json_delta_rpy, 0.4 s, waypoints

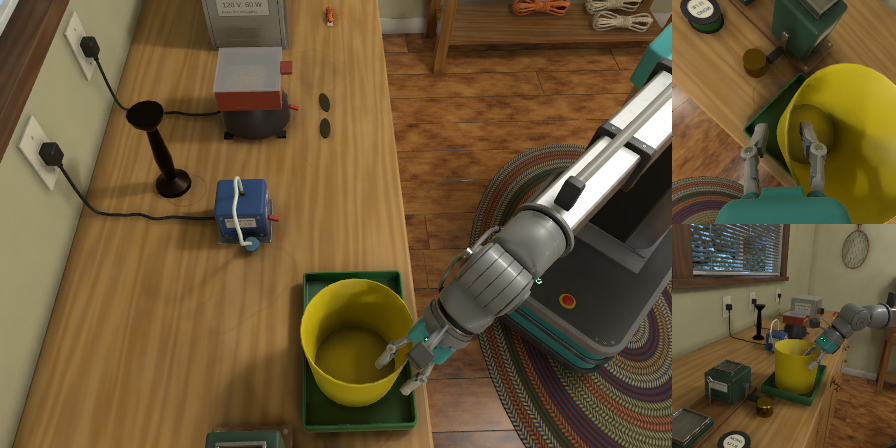R 959 -77 124, 63 -18 -76, 0 -97 23, 35. Camera 1188 29 839, -41 -39 -83, -69 73 0

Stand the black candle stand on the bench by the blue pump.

{"arm": {"position": {"x": -24.3, "y": 3.0, "z": 44.4}, "rotation": {"roll": 5.5, "pitch": -18.4, "yaw": 0.5}}}
